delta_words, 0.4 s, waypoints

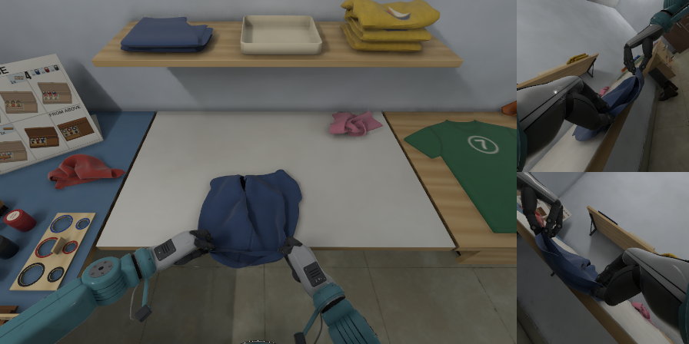R 66 574 235, -30 71 64, -30 -71 64, 0, tips 15 34 123, 22 48 125, 5 46 124. L -124 580 246, 52 77 37, -63 64 -44, 0, tips 16 -36 125, 22 -50 126, 3 -47 125. Base. Head 0 50. Camera 606, 0 76 65, 100 0 0

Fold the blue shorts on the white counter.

R right 1 up 2 away 1 tipaway 0t503520492i496484492m500496497 L left 1 up 3 away 1 tipaway 0t502474489i497518492m501507496 B500500500 E500499
